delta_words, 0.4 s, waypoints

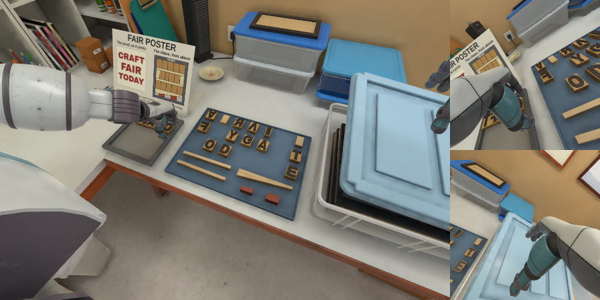R 421 266 321, 0 100 0, 50 0 87, 119, tips 21 -14 152, 30 130 154, 6 130 155. L -217 596 552, 3 100 6, -31 7 -95, 37, tips 22 -19 153, 22 -97 154, 9 -55 93. Camera 1465, 0 80 60, 100 0 0

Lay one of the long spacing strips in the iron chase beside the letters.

R right 0t500500500i500500500m500500500 L right 91 up 1 near 64 tipaway 1 ccw 2 close 1t500500500i500500500m500500500
